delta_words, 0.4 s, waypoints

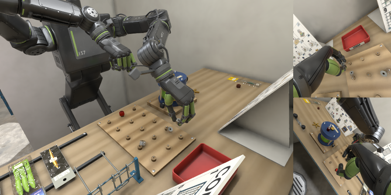R -105 235 623, 0 100 1, 92 0 -40, 13, tips 18 27 106, 18 67 108, 6 43 74, -10 40 66, -22 39 60. L 78 331 432, 0 100 0, -80 0 60, 8, tips 15 -35 124, 24 -57 125, 5 -59 125, -10 -43 56, -22 -42 51. Base. Camera 408, -3 49 87, 100 7 0

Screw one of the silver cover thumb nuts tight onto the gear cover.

R right 0 tipaway 0 open 1t500499500i500501500m500500500r500500500l500500499 L right 8 up 70 away 67 ccw 30 close 8t502479492i498510496m500512494r500500500l500500500 B500500500
